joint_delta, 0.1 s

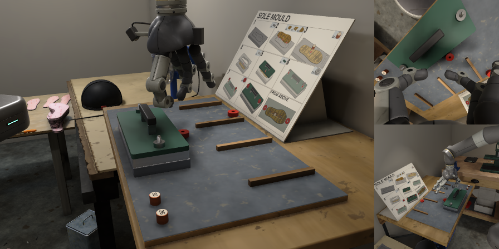R joints -1 20 18 99 -27 73 -81, 570 142 116, 0 0 -100, 13 99 0, 36, tips 0 -31 158, 30 125 157, 0 28 160, -30 125 157. Torso joints 688. Base. Camera 821 -501 332, -31 88 -36, 95 32 -3

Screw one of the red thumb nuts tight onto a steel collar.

R496522536499486480378500t500500500i500500501m500500500r500499500 B500500500
